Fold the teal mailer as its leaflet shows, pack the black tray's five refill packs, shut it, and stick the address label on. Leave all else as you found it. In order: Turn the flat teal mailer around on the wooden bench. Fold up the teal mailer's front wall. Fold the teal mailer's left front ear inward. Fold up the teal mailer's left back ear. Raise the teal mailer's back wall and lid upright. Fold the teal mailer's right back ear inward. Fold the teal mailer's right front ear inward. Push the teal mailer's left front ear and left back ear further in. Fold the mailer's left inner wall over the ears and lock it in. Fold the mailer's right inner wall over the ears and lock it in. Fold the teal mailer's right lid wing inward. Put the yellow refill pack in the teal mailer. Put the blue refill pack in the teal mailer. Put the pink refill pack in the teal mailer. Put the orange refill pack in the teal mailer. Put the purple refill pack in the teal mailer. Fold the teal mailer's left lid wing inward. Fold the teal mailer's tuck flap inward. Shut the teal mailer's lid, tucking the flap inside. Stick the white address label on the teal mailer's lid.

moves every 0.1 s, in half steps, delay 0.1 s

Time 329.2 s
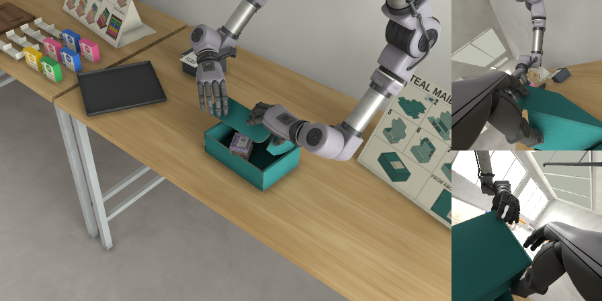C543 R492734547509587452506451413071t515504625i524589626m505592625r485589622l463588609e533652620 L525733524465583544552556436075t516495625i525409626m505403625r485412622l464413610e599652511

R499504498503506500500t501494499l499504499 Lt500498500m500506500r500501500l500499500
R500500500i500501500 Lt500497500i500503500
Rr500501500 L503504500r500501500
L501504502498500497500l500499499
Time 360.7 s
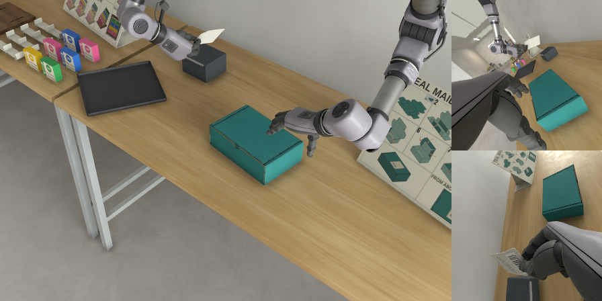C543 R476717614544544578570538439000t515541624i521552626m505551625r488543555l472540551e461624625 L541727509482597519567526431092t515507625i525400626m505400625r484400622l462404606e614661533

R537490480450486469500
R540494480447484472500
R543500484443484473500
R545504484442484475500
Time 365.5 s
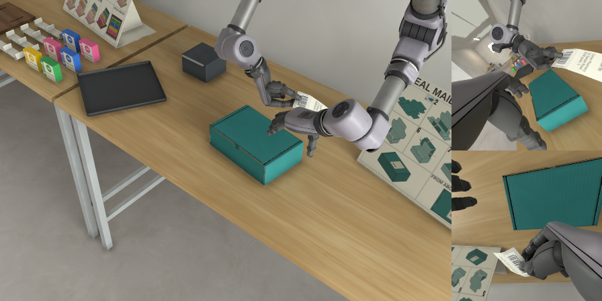C543 R546728552597525494475597502000t515541624i521552626m505551625r488543555l472541551e528644616 L541727509482597519567526431092t515507625i525400626m505400625r484400622l462404606e614661533

B500500502
B500499508
B500498518
B500496528
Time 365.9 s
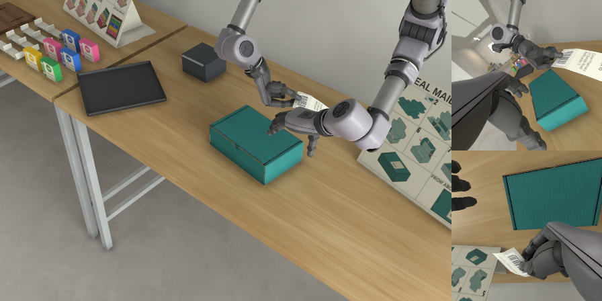C543 R546728552597525496475597501000t515541624i521552626m505551625r488543555l472541551e526644616 L541727509482597518568526432092t515507625i525400626m505400625r484400622l462404606e614661535

B500495536
B501494544
B501493552
B501492559
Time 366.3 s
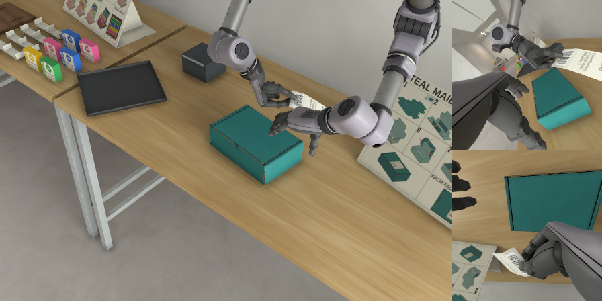C543 R542728552597525507475597499000t515541624i521552626m505551625r488543555l472541551e513644613 L542727509480597516576526440092t515507625i525400626m505400625r484400622l462404606e610661545

R500500500 B501492565
B501491570
B501490575
B501490577
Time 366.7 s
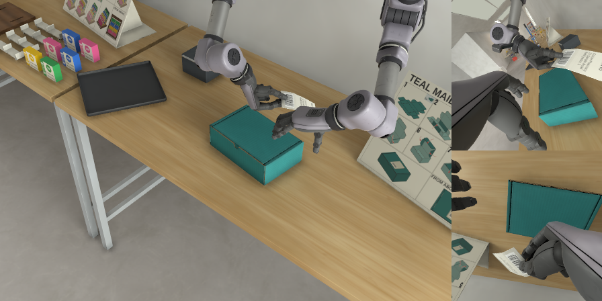C543 R534728552593525526476597494000t515541624i521552626m505551625r488543555l472541551e493644606 L543727510477597512586526457092t515507625i525400626m505400625r484400622l462404606e603661559

B501490579
B501490580
B501489582
B501490579
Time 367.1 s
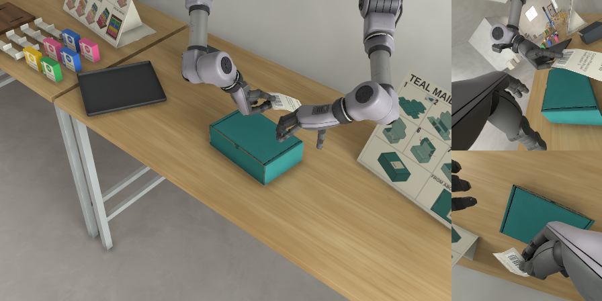C543 R526728549584525548478597488000t515541624i521552626m505551625r488543555l472541551e473644592 L545727511475597506594526479092t515507625i525400626m505400625r484400622l462404606e591661573

B501490576
Ri499493497m500497499 B501490575
B501491569
B501492564
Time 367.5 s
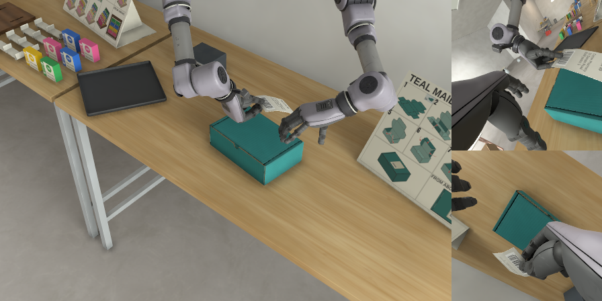C543 R518728545571525566482597483000t515541624i521552625m505552625r488543555l472541551e458644575 L546727512474597500597526502092t515507625i525400626m505400625r484400622l462404606e576661583

B501493558
B501493552
B501494545
B500495536
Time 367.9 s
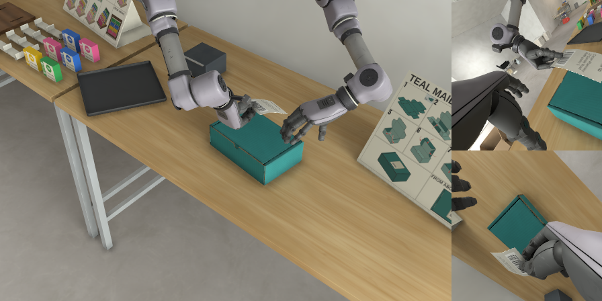C543 R514728541558525577485597481000t515541624i521552625m505552625r488543555l472541551e450644561 L547727513474597496595526518092t515507625i525400626m505400625r484400622l462404606e565661588

B500497526
B500498518
B500499508
hold
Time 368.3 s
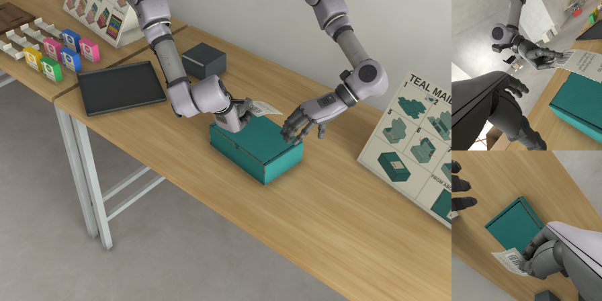C543 R512728539552525582486597479000t515541624i521552625m505552625r488543555l472541551e447644555 L547727514475597494593526525092t515507625i525400626m505400625r484400622l462404606e561661590

hold
hold
hold
Lt509494501i500495498m500498500
Lt539471498i502483493m500490499r500495499l499498499
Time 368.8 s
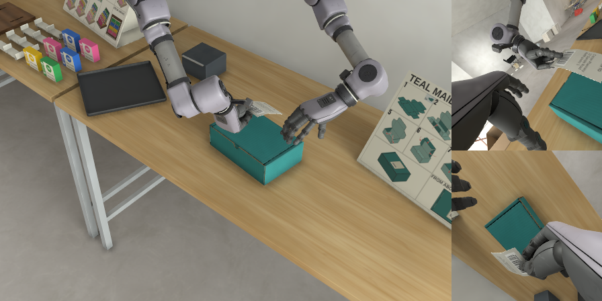C543 R512728539552525582486597480000t515541624i521552625m505552625r488543555l472541551e447644555 L547727514475597494593526525091t517505625i525399625m505400625r484400622l462404606e561661590

Lt557443483i503472485m500471495r498481494l498493496
Lt545422463i504466477m500459485r497473489l497486491
Rm500495498 Lt504420454i503477482m500462480r497466480l496481486
Lt482446467m500481487r497476483l496481484
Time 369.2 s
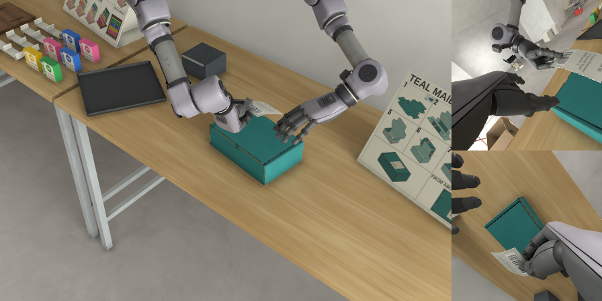C543 R512728539552525582486597480000t515541624i521552625m505552625r488543555l472541551e447644555 L547727514475597494593526525058t579437599i529366606m505363616r482376613l460395601e561661590

Li501494493m500490491l497489489
Lm500496495r499495495
Lt495497498l499498497
R497510502 L505504521498496501500t497498499m500498497l499497497
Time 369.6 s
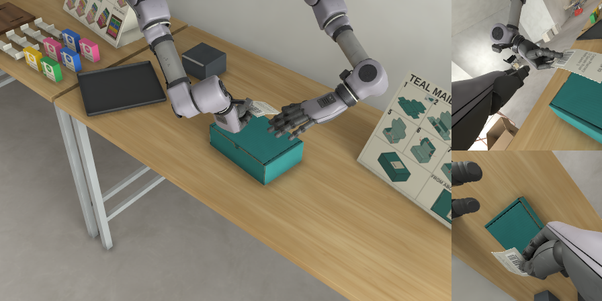C543 R512728539552525582486597480000t515541624i521552625m505551626r488543555l472541551e447644555 L547727514475597494593526525030t557398575i530357597m505349605r480356598l456380588e561661590

R495524506500502500500 L509510550500490503500m500497497
R493528510 L514518577500484503500
R493526508500502500500 L517520587498480504500
R494518505 L518520596496480505500m500499498
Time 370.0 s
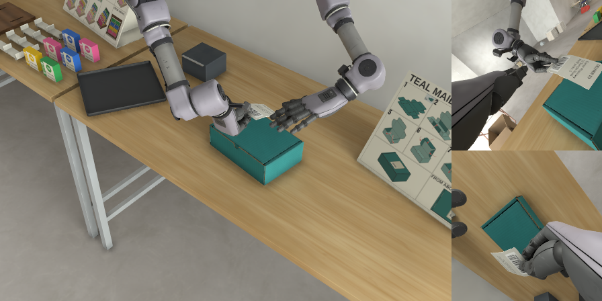C543 R511733541553524581486597480000t515541624i521552625m505551626r488543555l472541551e448645554 L550730528473596490589529535030t556396574i530357597m505346602r480356598l456377585e567653603

L519520597495480504500
R500500500500500500500 L517522594495480504500m500501500
R500500500 L518522596498480504500m500501501
L517522594498480504500
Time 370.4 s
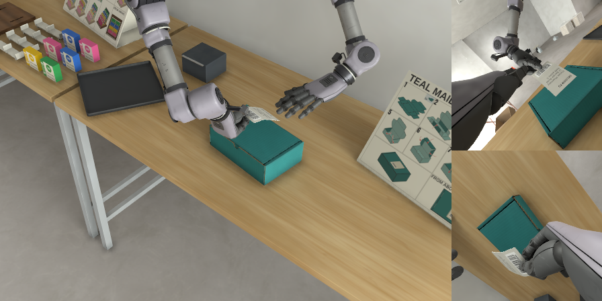C543 R510734541554524581486597480000t515541624i521552625m505551625r488543555l472541551e448645554 L553734546471594484583533546030t556396574i530357597m505347602r480356598l456378585e572641616

L516520593497480502500
L513524595497480502500
L509530593498480504500
L490544574498486504500
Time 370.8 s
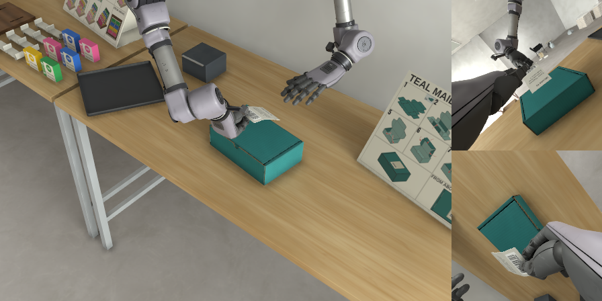C543 R510734541554524581486597480000t515541624i521552625m505551626r488543555l472541551e448645554 L556739567471593478574536557029t556396574i530357597m505347602r480356598l456378585e573635621

L468560551498492501500
L457560526
L459550512
L475532506502500499500
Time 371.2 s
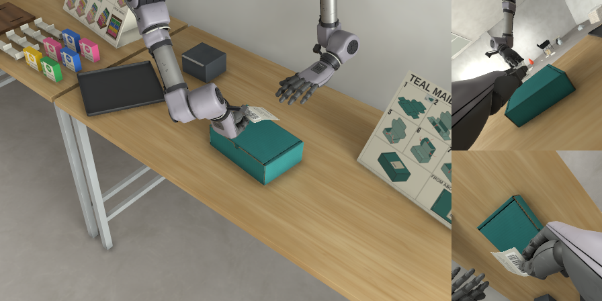C543 R510734541554524581486597480000t515541624i521552625m505551626r488543555l472541551e448645554 L550751577472592475570538561029t556396574i530357597m505347602r480356598l456378585e568642614

hold
hold
hold
R503518500 L499500498
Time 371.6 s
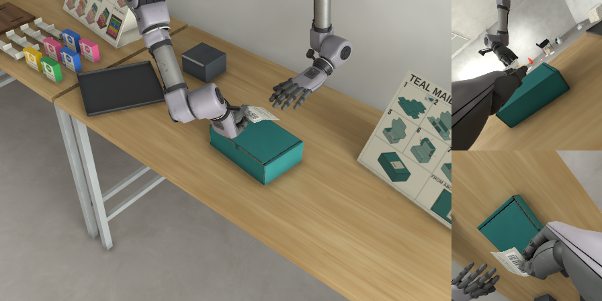C543 R510734541554524581486597480000t515541624i521552625m505551625r488543555l472541551e448645554 L548754578472593475570537561029t556396574i530357597m505347602r480356598l456378585e567643613

R504536502498498501500
R506542501497496500500
R503540500497496500500 L499502498
R502536499497498502500 L487514489
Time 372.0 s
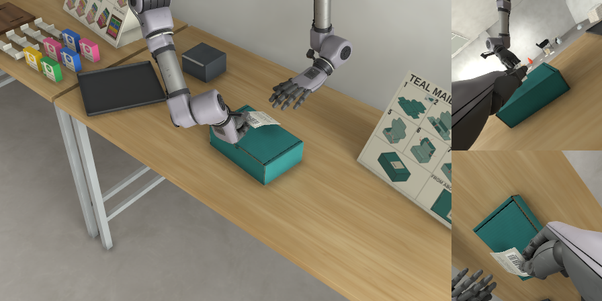C543 R511741541552525582487597479000t515541624i521552625m505551626r488543555l472541551e451649552 L548754578472593475570537561029t556396574i530357597m505347602r480356598l456378585e567643613

R499530498494500505500 L476528478
R496524495494500505500 L473536473
R495518496494500505500 L473536477
R498510497 L481534484
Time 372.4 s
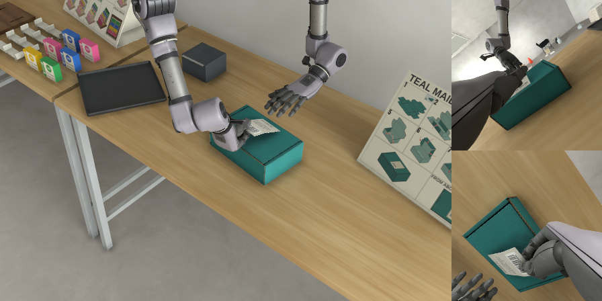C543 R511748540551530581484595474000t515541624i521552625m505551626r488543555l472541551e453651551 L542761572472593475570537561029t556396574i530357597m505347602r480356598l456378585e564649607

L487534489
L492530493
Ri500494498m500495497 L498526497
L500522500
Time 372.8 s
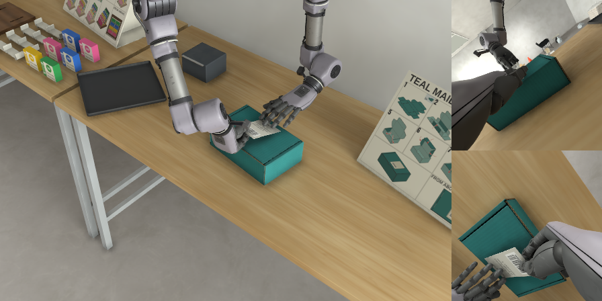C543 R511748540551531580484595474000t515541624i521552625m505551625r488543555l472541551e453651551 L541768571472593475570537561029t556396574i530357597m505347602r480356598l456378585e565655600

L500518500
L500512500i500501501
Li500501502
R500500500 Lm500503504
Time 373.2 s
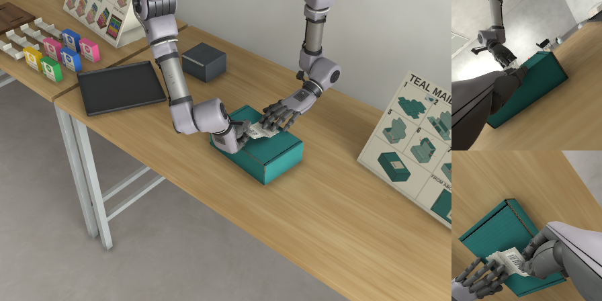C543 R511748540551531580484595474000t515541624i521552626m505551625r488543555l472541551e453651551 L540770571471592474569539561031t556396574i531355595m505345599r480354595l456377585e566658597

Li500502503r500502503l501503503
Rt501509497i500495498m500496498 Lm500504505r500503503
Rt500503499i500498499m500499499 Lr500503504l500502501
Rt500499500i500501500m500501500 L501504502503500498500l500499498
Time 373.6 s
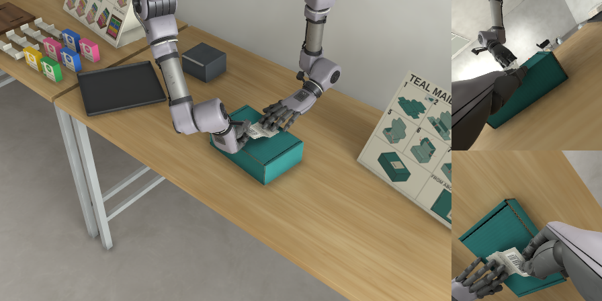C543 R511748540551531580484595474000t515541624i521552625m505552625r488543555l472541551e453651551 L540770571471592474569539561031t556396574i530355595m505345600r480354596l456379586e566658597

Lr500503504
Rt500499500i500501500m500501500 L500506500m500504505l500501500
Rt500499500i500502500 Li500502503l500500501
Rt500497500i500504500m500503500
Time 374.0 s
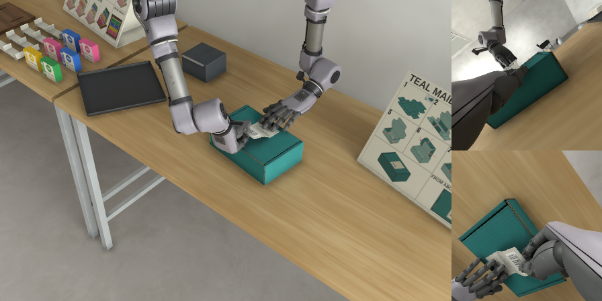C543 R511748541551531580484595474000t515539624i521553625m505553625r488543555l472541551e453651551 L540770571471592474569539561031t556396574i530355595m505345600r480354597l456379585e567658597

Rt500494500i501509500m500507500r500499503l500499502 Lm500505505
Rt500492500i501512500m500509500r500497506l501498505 Li499504504r500504503
Rt500495500i501511500m500506500r500498507l501497505 Lm500505505
Ri501508500m500505500r500499506l500498505 Li500503503m500505505r500503502
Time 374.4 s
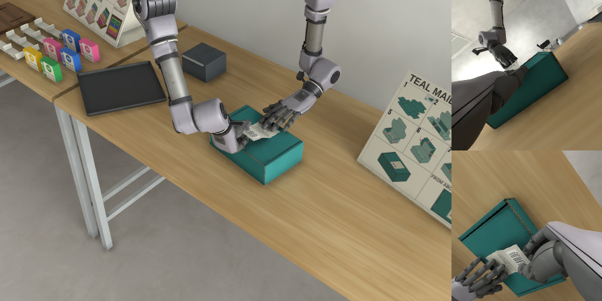C543 R510748541551531580484595474015t515532624i522565625m505559625r489540561l473538555e453651551 L540770571470592474569540561030t556396574i530356596m505346601r480355597l456378586e567658597

Ri500499500r500500505l500499504 Li499504503r500503504
Ri500496500m500506501
Lm500505506
Rm500507501 Li499504504m500506506r500503503
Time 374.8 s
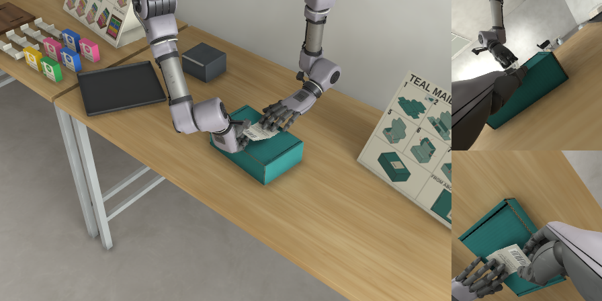C543 R511748541551531580483595474015t515531624i522564625m505559624r489540566l473537559e453651551 L540770571470592474569540561030t556396574i530357596m505346601r480355597l456378586e567658597

Li499505505m500505506
Rm500508502
Rm500508502 Lm500505506
Rm500509502 Li499504505m500506506r500503504
hold
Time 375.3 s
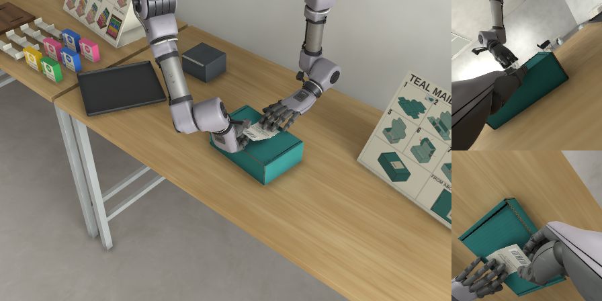C543 R511748541551531580483595474015t515531624i522563625m505560624r489540566l473537559e453651552 L540770571470592473569540561030t556396574i530357596m505346602r480355597l456378586e567658597

Rm500510502 Li499505506
Rm500510503
Rm500511503
R495504494 Lm500505506
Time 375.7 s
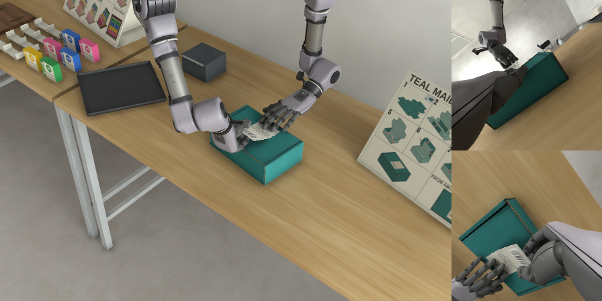C543 R511748541551531580483595474016t515531624i522563625m505561625r489540566l473537559e453651552 L540769571470592473569540561029t556396574i530357597m505347602r480355598l456378586e567658597

R489502488m500511503
R482502486500502500500 Lr500503503
R480502483i500498500 Li499505506r500503503
R476502481500502500500
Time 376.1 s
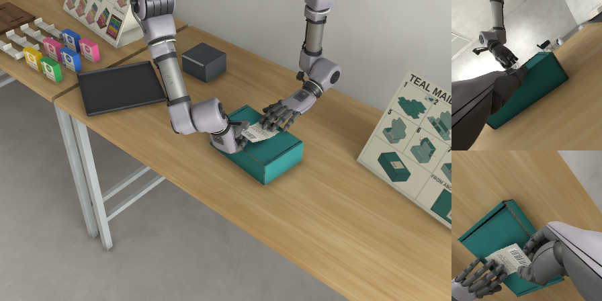C543 R509748539552531580483595474018t515531624i522565626m505564626r489540566l473537559e450651550 L540769570470592474569540561030t556396574i530357597m505346602r480355597l456378586e566658597

R473504477 Li499504506
R472504476i500497499m500506501 L502506503
R471504474m500499499 Li499503504
R472512476503500498500m500496498 Li499506507
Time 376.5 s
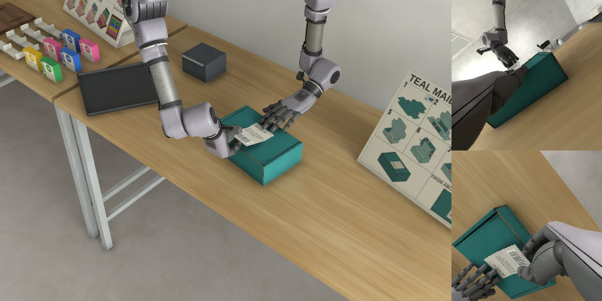C543 R503748534552531580483595474020t515531624i522562625m505570627r489540566l473537559e446651545 L540769571470592474569540561030t556396574i530357597m505347602r480356598l456378586e567658597

R475520479506500495500m500494499 Li499507508
R485532486510500493500m500495499 Li499508508
R494542495511500492500 Li499503503
R503540500511500492500
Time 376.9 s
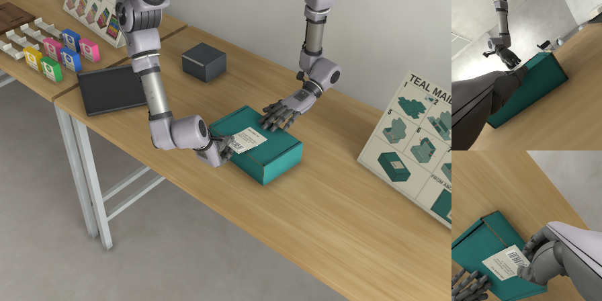C543 R499754531553524581487597480017t515531624i522562625m505564626r489540566l473537559e446657538 L540769571470592473569540561029t556396574i530357598m505347603r480356598l456378586e567658597

R506536505511500492500m500499500 Li499504504m500505505r500502502
R513526511508500494500i500502501 Li500503502m500505505
R518516514506500498500i500502500
R511508512504500499500i500501500 Li499503503
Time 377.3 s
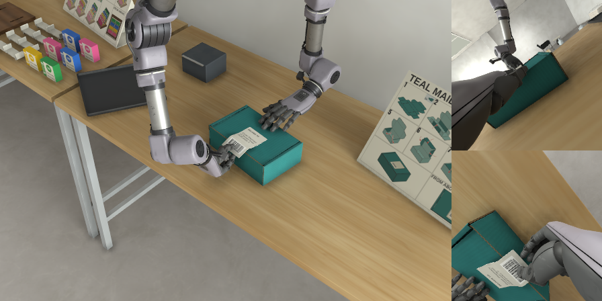C543 R501760532555515582492599487018t514529625i522562625m505563625r489540566l473537559e452662533 L540769571470592473569540561029t556396574i530357597m505347602r480356598l456378586e567658597

R509504508
hold
Rt502505499
Rt503506499 Li499504504m500504504r500501502
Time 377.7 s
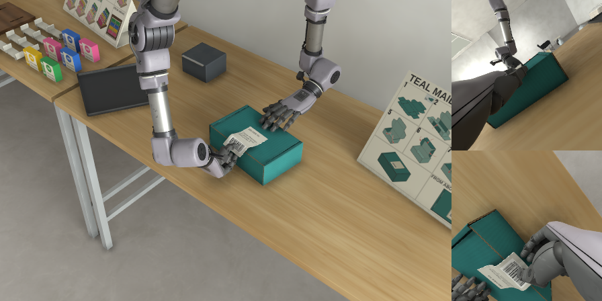C543 R501760532555513583493599489020t513527625i522563625m505563625r489540566l473537559e452662533 L540769571470592473569540561029t556396574i530357597m505347602r480356598l456378586e567658597

R505500506
R500496507498502501500t503507499 Lr500501501
R496490505498504501500t503507499 Li499502503r500501500
R494486502502504499500t503507499
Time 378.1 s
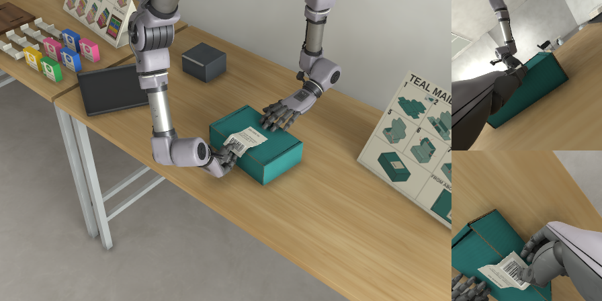C543 R501760533555514582492599489018t515530624i522563625m505563625r489540566l473537559e451661534 L540769571470592473569540560029t556396574i530358597m505347602r480355598l456378586e567658597

R494484499503502498500 Li499504504r500502501
R492486496505500496500t499500500 Li499503504r500502503
R491488494506500495500t498497501 Lr500501502
R495492494t498496501
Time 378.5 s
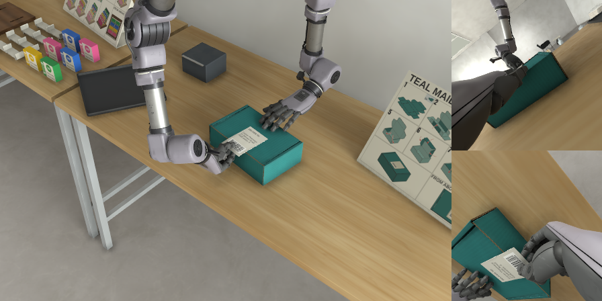C543 R499756532557509582495600492014t516534624i522563625m505563625r489540566l473537559e449660533 L540769571470592474569540561030t556396574i530357597m505347602r480355597l456378586e567658597

Li500502503r500502502
hold
Li499504504
Rt500503500i500499500m500498500 Lm500505505
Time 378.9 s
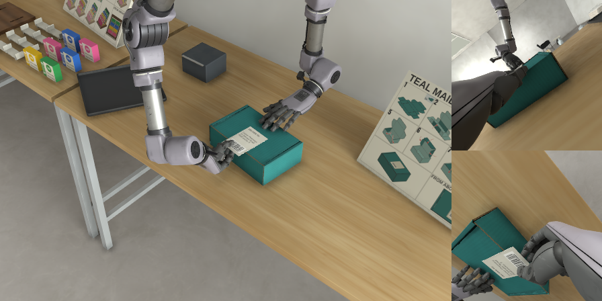C543 R499756532557509582495600493016t515531625i522563625m505563625r489540566l473537559e448660533 L540769571470592474569540561030t556396574i530357597m505347602r480355597l456378586e567658597

R504502499t500506500i500496500m500495500 Li499503503
R506502498i500496500m500495500 Lm500505505
R506500498t500505500i500495500m500495500 Li500502501m500504505
Rt500505500i500495500m500495500
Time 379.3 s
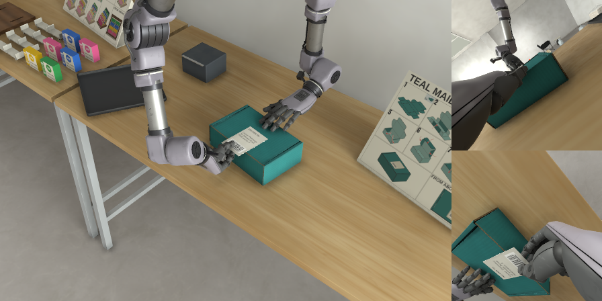C543 R500756532557509582495600493007t515537625i522559625m505558625r489540566l473537559e449661533 L540769571470592474569540561029t556396574i530358598m505348602r480356598l456378586e567658597

Rt500505500i500495500m500495500 Li500502501
Rt500505500i500495500m500495500 Li500502500m500504504
Rt500503499i500499500m500499499
Rt501507497i500498499m500498498r500500499l500500499 Li500501499m500503504r500501501
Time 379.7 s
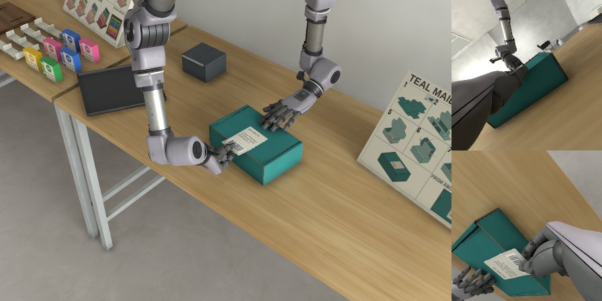C543 R500756531557509582495600493000t515540625i521554626m505553626r489540566l473537559e449661533 L540769571470592474569540561029t556396574i530357597m505347602r480356598l456378586e567658597

Rt501508497m500497498r500500497l500500497
Rt501508497i500497498m500496498 Li500499498
Rr500500497l500500498 Lm500503504
Ri500496499r500500497l500500498 Li500499498m500504505
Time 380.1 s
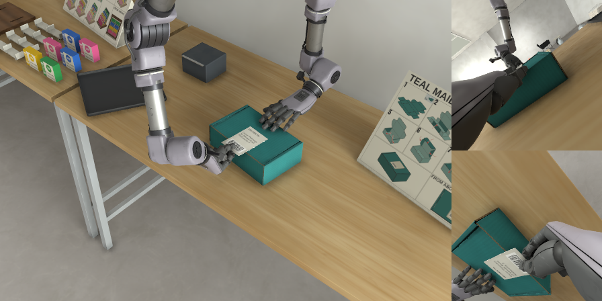C543 R500756532557509582495600493000t515542624i521554625m505554625r489541563l473537556e449661533 L541770571470592474569540561030t556396574i530356595m505346601r480355597l456378586e567658597

Rl500500498 Li500500502r501502503
R499494498498500501500r500500497l500501498 Li500499501m500505505
R497484500497500502500 Li500501503
R498478501495500504500
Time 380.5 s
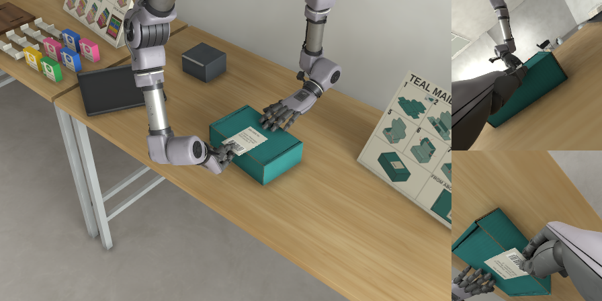C543 R500754532557510582494599491000t515542624i521554625m505553625r489541559l473538554e448659534 L541770571471592474569540561031t556396574i530355595m505346601r480355597l456378586e567658597

R501476502495500506500t500507498r500501499l500501499
R505472504492500506500 Lm500506505
R506472505490500507500
R504484502 Lm500506506
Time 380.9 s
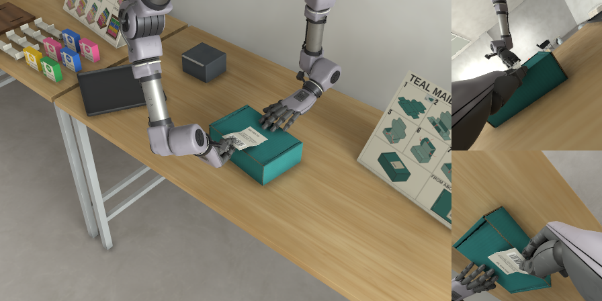C543 R501749533556518581489598485000t515542624i521554626m505553625r488541558l473539553e445655540 L540770571471592474569539561030t556396574i530356596m505346601r480355597l456378586e567658597

R500494500 Lm500504505
Lm500504504
Li500502502m500505506
R499498498t501509497i500495498r500501499l500501499
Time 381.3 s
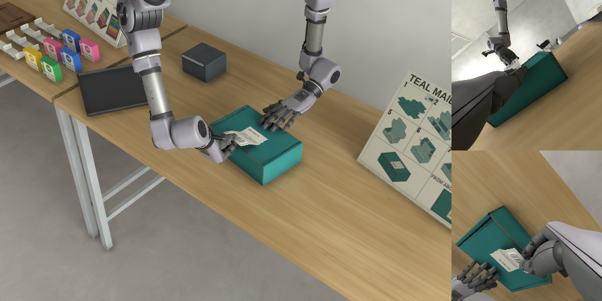C543 R501748533556519581489598485000t515542624i521554626m505553625r488542558l473539553e445654541 L540770571471592474569539561030t556396574i530356596m505346601r480355597l456378586e566658597

R503492500498500501500t501511496i499493497m500495498
R505484504r500501498l500501499 Li500503503m500506507
R508482507498500501500
R509482508l500500499
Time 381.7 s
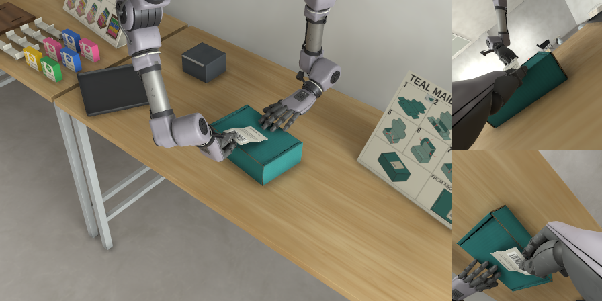C543 R502745534555520581488598484000t515542624i521554625m505553625r488543556l472540552e444652543 L540770571470592474569540561030t556396574i530356596m505346602r480355597l456378586e567658597

R512482509t501511496
R510482507 Li500503503
R510482510
R509482508 Li500503504m500506507r501502502
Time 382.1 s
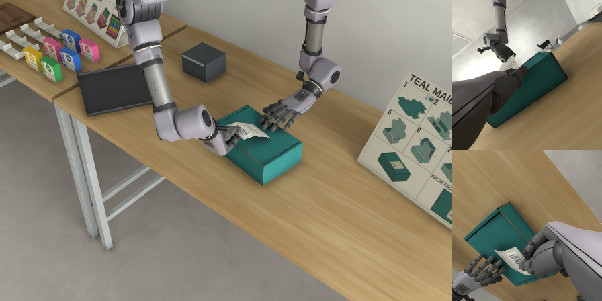C543 R505741536555520581488598484000t515542624i521554625m505553625r488543556l472540551e444650546 L540770571470592474569540561030t556396574i530357596m505346602r480355597l456378586e567658597

R506490505 Li500502503
Li500503504m500506506
R500500500
hold
